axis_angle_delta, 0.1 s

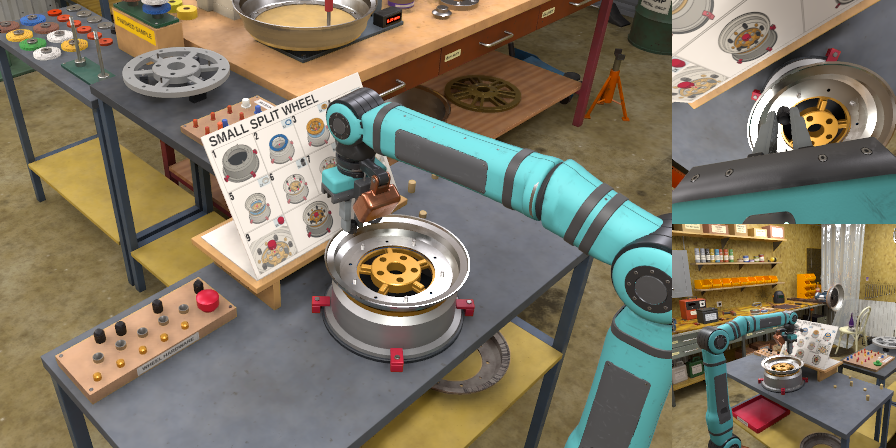R 578 184 158, 0 1 -100, 3 -100 -1, 18. Base. Camera -378 736 986, 70 -38 -60, -46 -89 2

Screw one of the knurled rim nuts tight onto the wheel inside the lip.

position: 0.2 -2.8 -3.5; rotation: -0.23 -0.01 0.97 2.1; gripper: 1.1
base: 0.0 0.0 0.0
